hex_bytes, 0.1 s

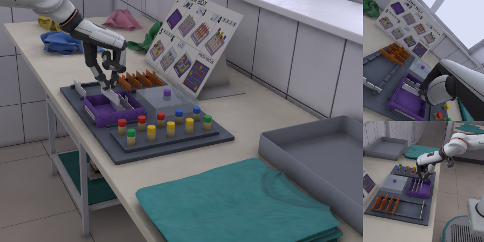R -173 491 1236, 12 99 -3, 90 -9 42, 0, tips 21 57 176, 24 75 178, 9 64 89, -14 61 80, -31 59 72. Base. Camera 1460, 2 43 90, 100 -5 0

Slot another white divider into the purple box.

8047FA8167F77F281AFFF800800800800800800800800800800800800800800800800800800
